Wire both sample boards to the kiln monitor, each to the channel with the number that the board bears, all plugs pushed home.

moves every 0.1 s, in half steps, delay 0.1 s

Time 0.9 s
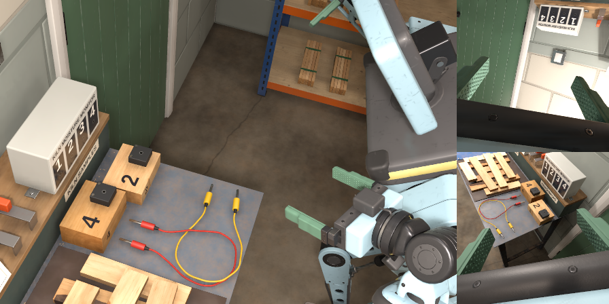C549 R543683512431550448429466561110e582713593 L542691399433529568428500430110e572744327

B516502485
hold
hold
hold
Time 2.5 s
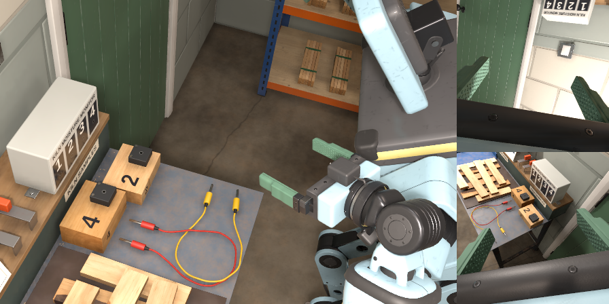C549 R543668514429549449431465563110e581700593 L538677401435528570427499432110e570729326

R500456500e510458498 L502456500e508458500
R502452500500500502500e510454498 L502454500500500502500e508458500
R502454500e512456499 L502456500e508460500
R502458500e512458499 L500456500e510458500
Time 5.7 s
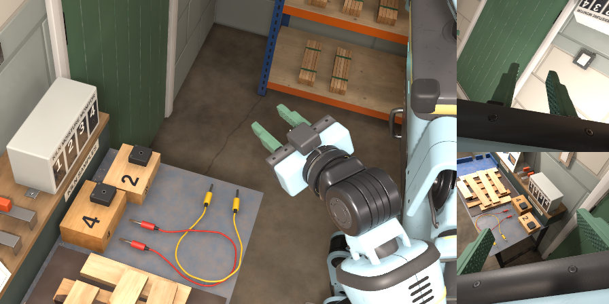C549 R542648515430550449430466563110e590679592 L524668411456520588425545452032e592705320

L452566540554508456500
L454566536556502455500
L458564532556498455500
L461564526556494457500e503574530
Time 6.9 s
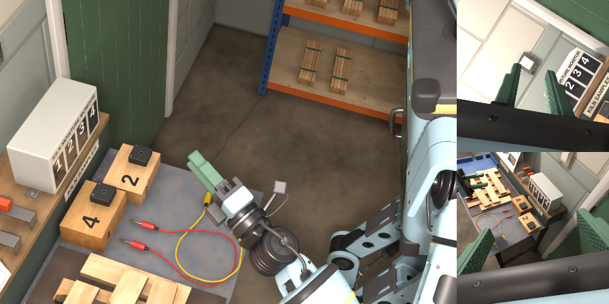C549 R542648515430550449430465563110e590679592 L498713424425475561506590544032e595742339

L470588509537472446500
L473592511533472443500
L475594513531474441500
L479598515529474439500
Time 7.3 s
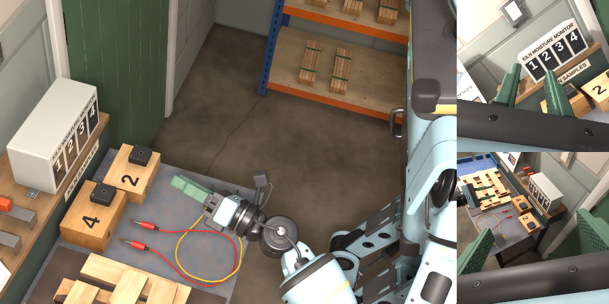C549 R542648515430550449430465563110e590679592 L492733426409497540528567568032e592748346

L483600517527474439500e472530549
L487596519525474439500e468526553
L489592520521474439500
L493586520521476437500
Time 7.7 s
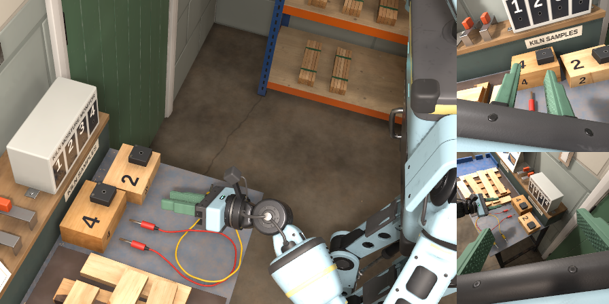C549 R542647515430550449430465563110e590679592 L489754430409533525537537585032e586754358

L499584520519476435500
L503570518517476439500
L507558516517478443500
L508542510512484457500
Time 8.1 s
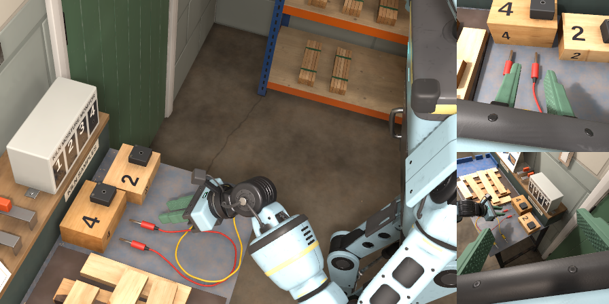C549 R542648515430550449430465563110e590679592 L490770434429568518531508595032e579757371

L506528506507488470500
L504514502505494482500
hold
hold
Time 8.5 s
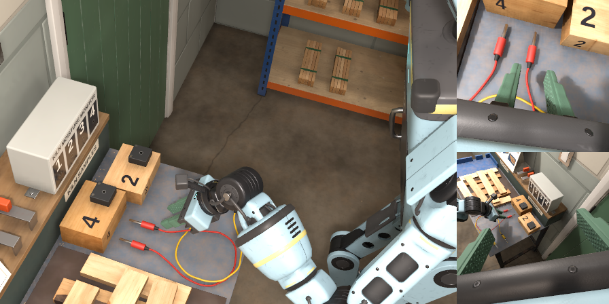C549 R542648515430550449430465563110e590679592 L491773435438577517527500596032e576758375

L500500500
L500502500
L490512502
L478524503
L470534505
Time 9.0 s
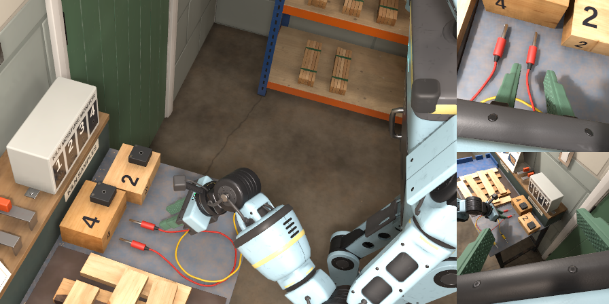C549 R542648515430550449430465563110e590679592 L488776435438577517527500596032e576758376

L468540507
L472536507
L478528505
L484522503
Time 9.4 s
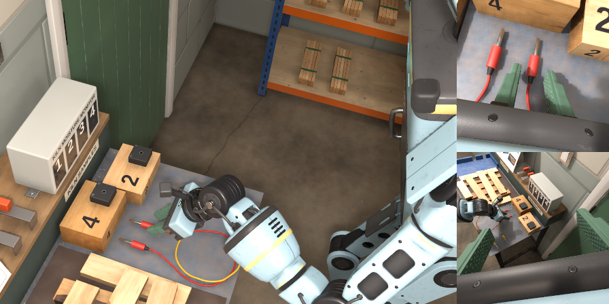C549 R542648515430550449430465563110e590679592 L482784436438577517527500596032e574758379

L490516502
L494510500
L498504500
L500500500500498500500
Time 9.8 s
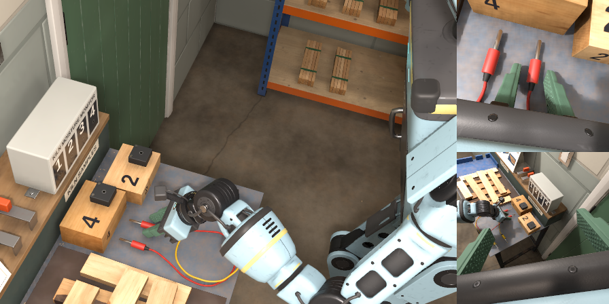C549 R542648515430550449430465563110e590679592 L481786437438577517527500596032e574758380

L500500500500498500468
hold
hold
hold
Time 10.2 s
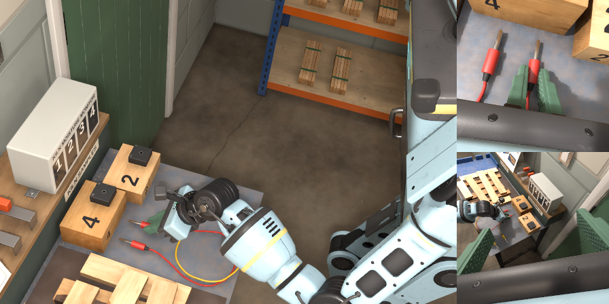C549 R542648515430550449430465563110e590679592 L481786437438577517526500597013e574758380

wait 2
L508482498
L516458501
L520430511
L523412523e476488507
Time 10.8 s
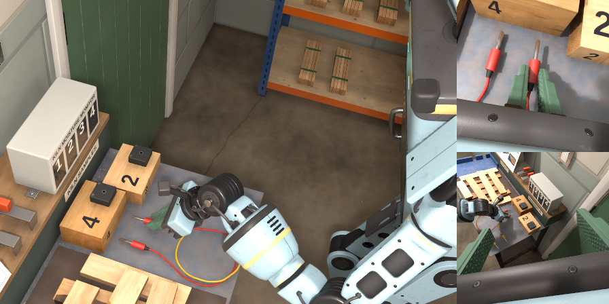C549 R542648514430550449430465563110e590679592 L483778437438577517526500597013e573757379

L518406541
L509410558
L496416576
L484428585
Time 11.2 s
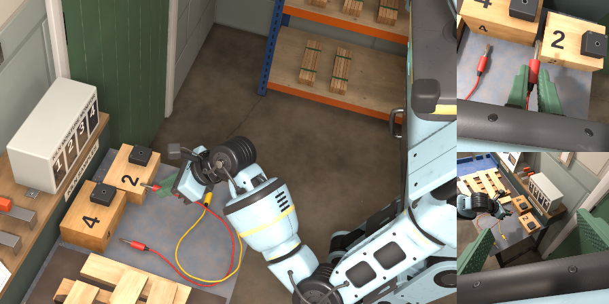C549 R542648514430550449430465563110e590679592 L486758449438577517526500597013e564753389

L470442591
L458456592500502502500
L444474585
L435492573
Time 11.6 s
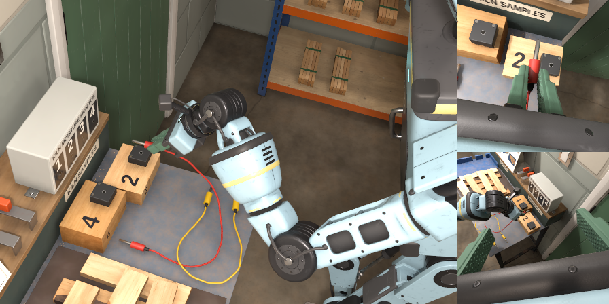C549 R542648515430550449430465563110e590679592 L477749468438577517526500596013e553744407

L440504551
L455508528
L476506509
L492504500
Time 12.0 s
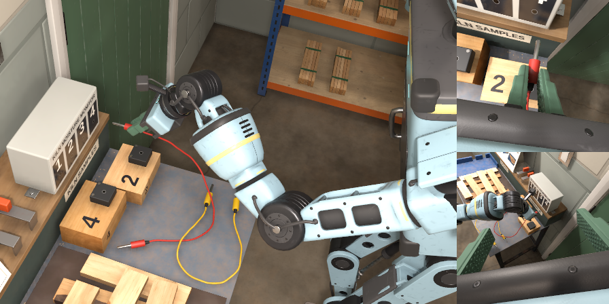C549 R542648515430550449430465563110e590679592 L467750476438577517526500596013e549738415

hold
hold
hold
L486498493
L472496489
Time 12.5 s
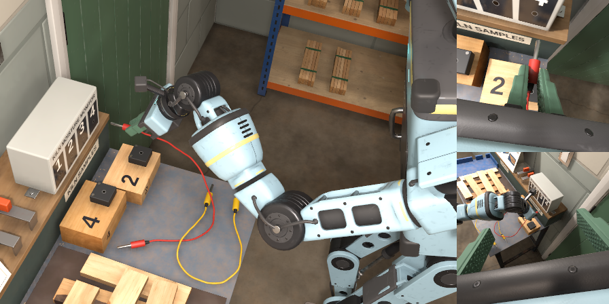C549 R542648515430550449430465563110e590679592 L467750476438576517527500596013e549738414

L466494490500502498500
L468498497
L476498501
L484500503
